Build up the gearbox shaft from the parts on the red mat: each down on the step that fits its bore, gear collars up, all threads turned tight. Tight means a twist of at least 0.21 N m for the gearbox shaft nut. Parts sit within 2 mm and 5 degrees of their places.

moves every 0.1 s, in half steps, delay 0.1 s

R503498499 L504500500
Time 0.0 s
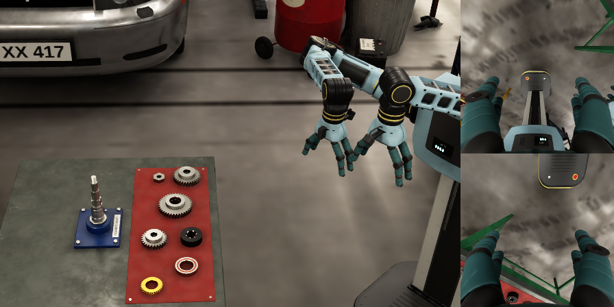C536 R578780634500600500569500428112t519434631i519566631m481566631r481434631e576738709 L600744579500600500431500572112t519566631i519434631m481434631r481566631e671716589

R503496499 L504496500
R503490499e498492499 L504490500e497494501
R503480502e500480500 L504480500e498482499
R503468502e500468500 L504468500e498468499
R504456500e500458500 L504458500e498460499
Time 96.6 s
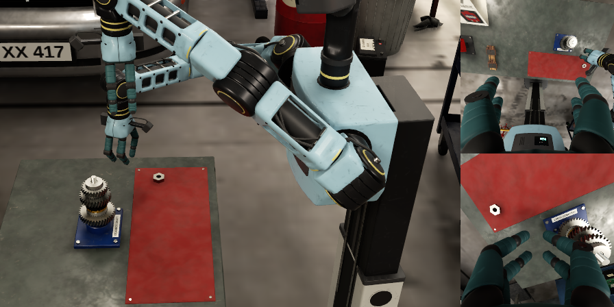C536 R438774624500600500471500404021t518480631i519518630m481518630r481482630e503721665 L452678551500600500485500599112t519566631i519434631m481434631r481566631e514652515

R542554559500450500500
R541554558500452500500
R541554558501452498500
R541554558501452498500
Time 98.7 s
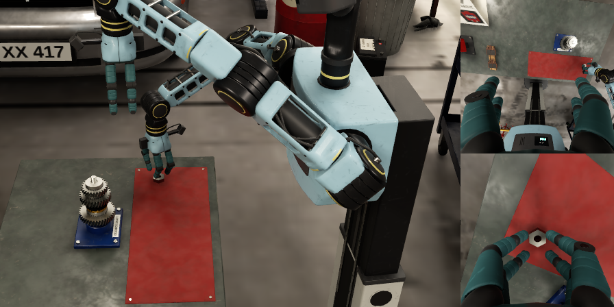C536 R458808654501600500554499416025t518479631i519521631m481521631r481479631e521718679 L452678551500600500485500599112t519566631i519434631m481434631r481566631e514652515

R504532498
R504518498
hold
hold
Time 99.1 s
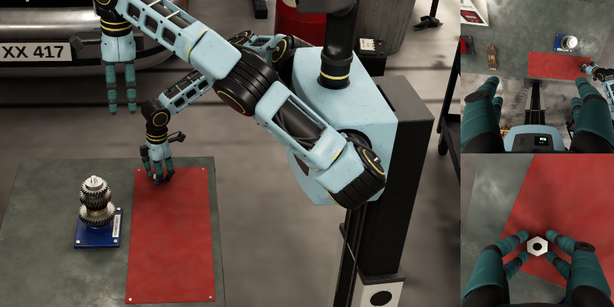C536 R458813653500600500553500415025t518479631i519521631m481521631r481479631e521721678 L452678551500600500485500599112t519566631i519434631m481434631r481566631e514652515

Rt500506500i500494500m500495500r500505500
hold
Rr500505500
Rt500507499i500494500m500495500r500505500
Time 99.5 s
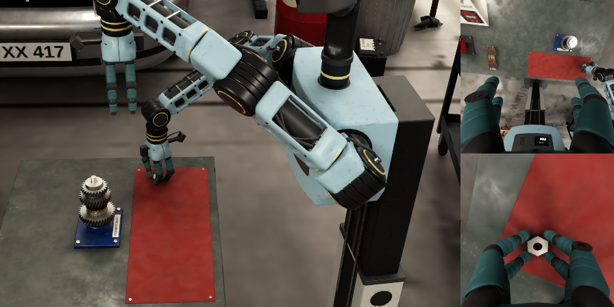C536 R458813654500600500554500416019t518482632i519517631m481517631r481483631e521721678 L452678551500600500485500599112t519566631i519434631m481434631r481566631e514652516

Rt500507499i500494500m500495500r500505500
Rt500507499m500495500r500505500
Rt500502500i500499500m500497500r500501500
Rt500504498i500492497m500493497r500508497
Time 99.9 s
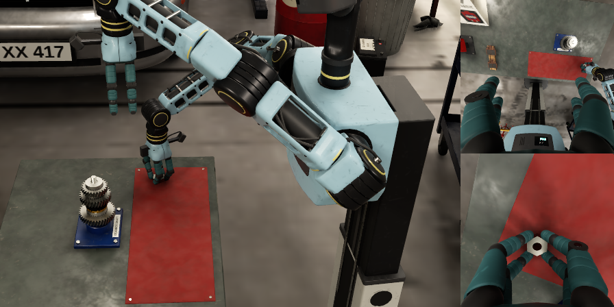C536 R458813653500600500553500416009t519487631i519513632m481514631r481486632e521721678 L452678550500600500485500599112t519566631i519434631m481434631r481566631e514652515

Rt500509496i500485493m500486493r500515493
Rt500511494i500481490m500482491r500519491
Rt500510495
R502498501i500482491m500485493
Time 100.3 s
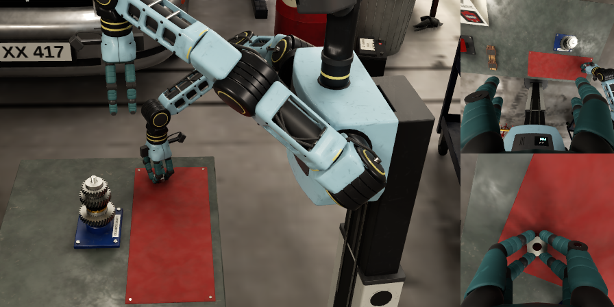C536 R458814653500600500553500415005t519490630i519511630m481510629r481490629e521721677 L452678550500600500485500599112t519566631i519434631m481434631r481566631e514652516

R502496501r500515493
R503492499t499509496
R501488498
R502482497
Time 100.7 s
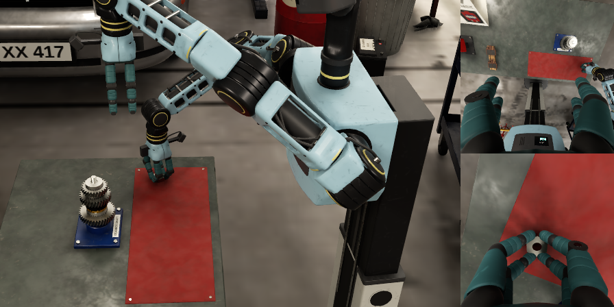C536 R458813654500600500553500415004t520490629i519511630m481507629r481491629e521721678 L452678551500600500485500599112t519566631i519434631m481434631r481566631e514652516

R501478498
R502480497
hold
R503494499
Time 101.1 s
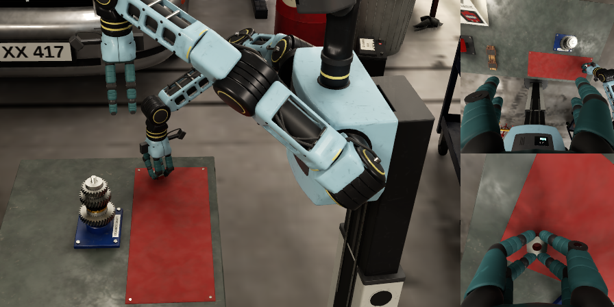C536 R458810653500600500554500416004t520490629i519511630m481507628r481492629e521720678 L452678551500600500485500599112t519566631i519434631m481434631r481566631e514652515

hold
hold
R500472496
R497444489500498500500
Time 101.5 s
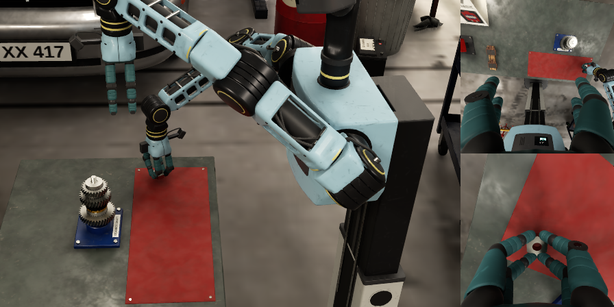C536 R458810654500600500553500416004t520490629i519511630m481507628r481491629e521719679 L452678551500600500485500599112t519566631i519434631m481434631r481566631e514652515

R483420469500490500500
R470410448500480500500
R456410429500474500500
R449412416500470500500
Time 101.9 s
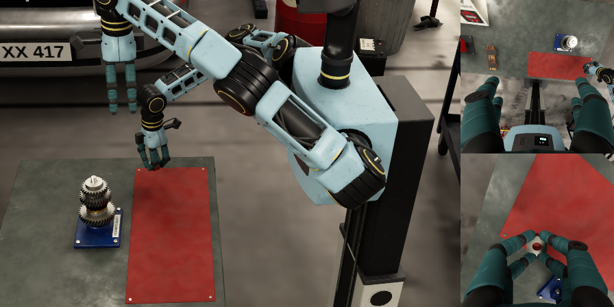C536 R455798648500600500559500419004t520490629i519511630m481507629r481491629e520716679 L452678551500600500485500599112t519566631i519434631m481434631r481566631e514652515

R444416408500468500500e439514458
R443416407500466500500e434512451
R444416408500466500500e431508444
R444416408500468500500e429504439
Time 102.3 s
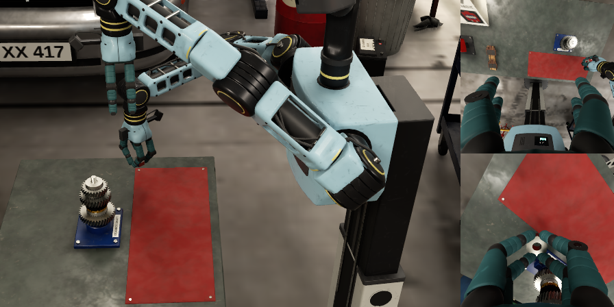C536 R445784634500600500573500432004t520490629i519511630m481507629r481491629e512718674 L452678551500600500485500599112t519566631i519434631m481434631r481566631e514652516

R445418406500468500500
R444418408502468501500
R446424409502468501500
R447432412501470503500
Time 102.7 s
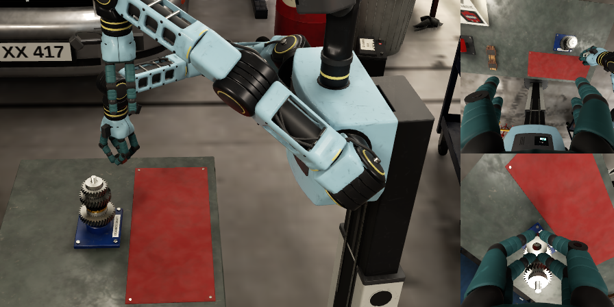C536 R435770619501600500584500447004t520490629i519511630m481507629r481491629e500719663 L452678551500600500485500599112t519566631i519434631m481434631r481566631e514652516

R450448414499472502500
R453466420499474502500
R459488431499478502500
R467508442501482503500
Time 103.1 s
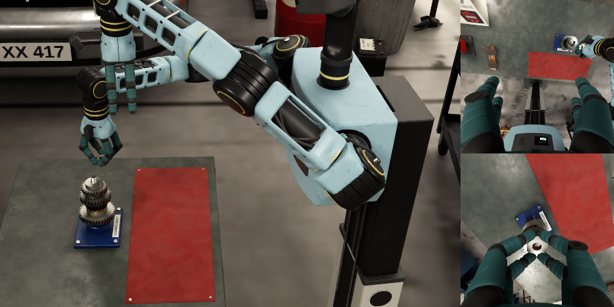C536 R426762605501600500592499461004t520490629i519511630m481507629r481491629e490716649 L452678551500600500485500599112t519566631i519434631m481434631r481566631e514652516

R479526460
R491534479
R500528493
hold
